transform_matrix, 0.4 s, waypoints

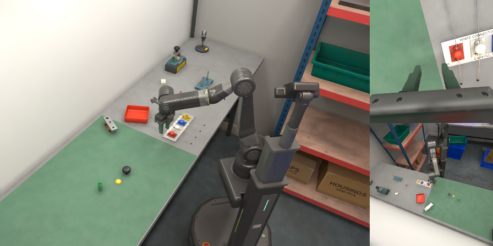R 214 451 104, 1 0 -100, 65 -76 1, 40. Base. Camera -987 703 1228, 72 -22 -66, -22 -97 8
matrix: 0.763 0.646 0.009 0.214 0.646 -0.763 0.001 0.451 0.007 0.005 -1.000 0.104; gripper: 0.040
base: 0.000 0.000 0.000

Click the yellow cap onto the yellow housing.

matrix: 0.949 0.314 0.002 0.114 0.314 -0.949 0.000 0.563 0.001 0.001 -1.000 0.106
